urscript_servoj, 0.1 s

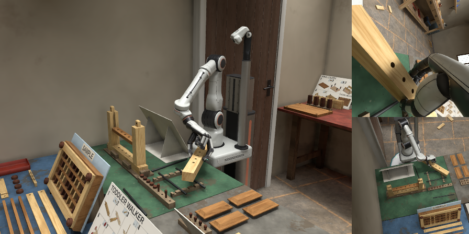R joints -19 -10 137 -107 -67 42, 371 270 879, 40 30 -87, -66 75 -5, 49, tips 22 31 177, 34 101 178, 9 101 178, -14 61 80, -31 60 72. Torso joints 392. Base. Camera 1351 1583 1595, -52 -81 -29, -84 54 0
servoj([-0.3266, -0.1800, 2.3929, -1.8759, -1.1609, 0.7302])
rq_move(163)
set_thumb([0.022, 0.031, 0.177])
set_index([0.034, 0.101, 0.178])
set_middle([0.009, 0.101, 0.178])
set_ring([-0.014, 0.061, 0.080])
set_little([-0.031, 0.060, 0.072])
set_torso([0.392])
set_base([0.000, 0.000, 0.0000])

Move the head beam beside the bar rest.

servoj([-0.3537, -0.1658, 2.3687, -1.9284, -1.2678, 0.7469])
rq_move(190)
set_thumb([0.024, 0.073, 0.164])
set_index([0.031, 0.078, 0.172])
set_middle([0.008, 0.081, 0.171])
set_ring([-0.014, 0.061, 0.079])
